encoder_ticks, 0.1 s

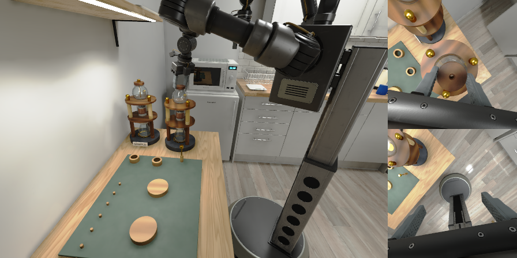R joints 158 3 -124 111 -35 54 -156, 385 -38 1327, 0 0 -100, 0 -100 0, 110. L joints 112 32 -109 105 -69 2 -31, 582 209 1133, 28 -8 -96, -25 -97 0, 54. Torso joints 836. Base. Camera -37 895 1361, 53 -71 -47, -79 -61 3
3849,2086,641,3311,1649,2662,278,110,3328,2406,808,3242,1260,2072,1695,54,836,0,0,2048

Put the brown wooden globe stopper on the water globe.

3848,2086,641,3310,1649,2662,278,110,3327,2407,808,3241,1261,2072,1694,68,836,0,0,2048
